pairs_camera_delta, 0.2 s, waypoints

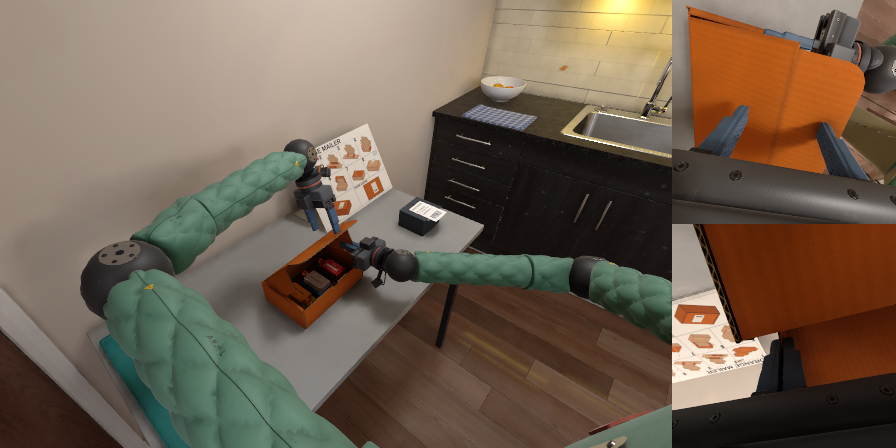R 27 64 1069, -73 -24 64, -67 45 -59, 2. L -30 9 954, 30 87 38, 69 8 -72, 78. Base. Camera 816, -4 -79 -61

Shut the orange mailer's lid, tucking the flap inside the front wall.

R: position x=+0 y=-1 z=+0 rotation rx=-1.3 ry=+0.5 rz=-0.4 grip=-2 | L: position x=+10 y=+35 z=+16 rotation rx=+5.6 ry=-3.8 rz=+4.9 grip=-6 | base forward=+0 left=+0 turn_left=+0.0
